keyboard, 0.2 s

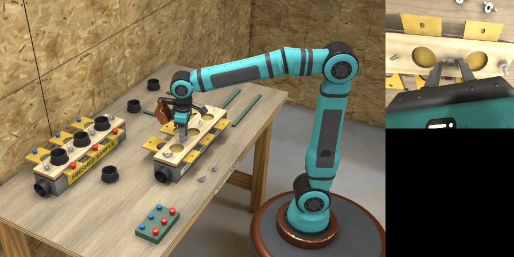R -42 1048 1514, 0 100 0, -19 0 -98, 43. Base. Camera 1157, 0 56 83, 100 1 0

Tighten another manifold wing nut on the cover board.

> d2 s1 x40
